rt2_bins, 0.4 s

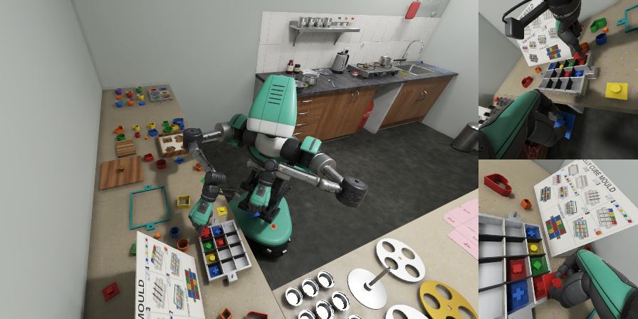R 669 -36 73, 0 -7 -100, 99 11 -1, 9, tips 15 30 124, 15 62 125, 7 45 64, -11 42 57, -22 41 52. L 478 96 76, -1 0 -100, -100 -9 1, 5, tips 16 -33 124, 16 -60 125, 7 -45 63, -10 -43 56, -22 -41 51. Base. Camera 1048 290 854, -69 -35 -64, -50 86 7

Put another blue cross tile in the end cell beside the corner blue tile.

0 139 199 124 125 129 124 255 128 131 128 129 124 127 128 128 128 128 129 127 128 128 127 137 202 128 128 128 128 255 128 128 128 128 128 128 128 128 128 128 128 128 128 128 128 128 128 128
